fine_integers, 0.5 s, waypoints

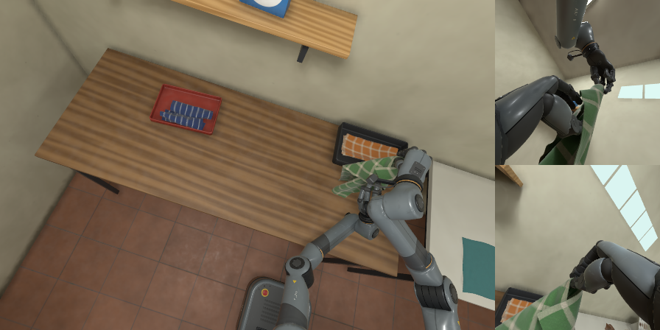R 726 38 487, 56 -19 -81, 77 -25 59, 0, tips 16 36 125, 24 49 124, 6 48 125, -14 42 56. L 680 25 352, 90 10 43, 38 -66 -65, 34, tips 17 -22 124, 26 -72 125, 6 -73 124, -13 -41 67. Base. Camera 291 490 1146, 35 0 -94, 30 -95 11
72627,3830,48662,20968,15127,4942,0,1552,3586,12505,2364,4908,12444,560,4800,12490,-1352,4241,5636,67989,2540,35162,-12922,4607,-19409,3439,1686,-2164,12373,2583,-7228,12495,560,-7278,12449,-1314,-4057,6652,0,0,0

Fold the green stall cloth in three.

72621,3819,48672,20969,15127,4941,0,1797,5176,12040,2281,4303,12205,560,4338,12294,-1341,4245,5628,68033,2219,34980,-12920,4608,-19411,1682,1689,-2948,12378,2429,-6068,12502,560,-6309,12452,-1316,-4057,6662,-1,0,-3
